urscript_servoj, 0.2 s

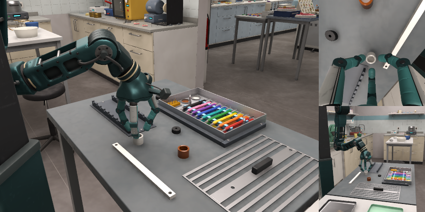R joints 70 -20 130 13 -72 161, 187 -220 47, 0 0 -100, -64 77 0, 37, tips 0 -27 153, 23 13 152, -23 14 152. Torso joints 819. Base. Camera -418 -412 402, 89 19 -42, 20 -98 -2
servoj([1.2132, -0.3444, 2.2688, 0.2232, -1.2581, 2.8111])
rq_move(191)
set_thumb([0.000, -0.027, 0.153])
set_index([0.023, 0.013, 0.152])
set_middle([-0.023, 0.014, 0.152])
set_torso([0.819])
set_base([0.000, 0.000, 0.0000])

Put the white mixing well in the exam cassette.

servoj([1.1962, -0.3499, 2.2376, 0.2152, -1.2185, 2.8187])
set_index([0.023, 0.013, 0.153])
set_middle([-0.024, 0.014, 0.153])
set_base([0.000, 0.000, -0.0002])
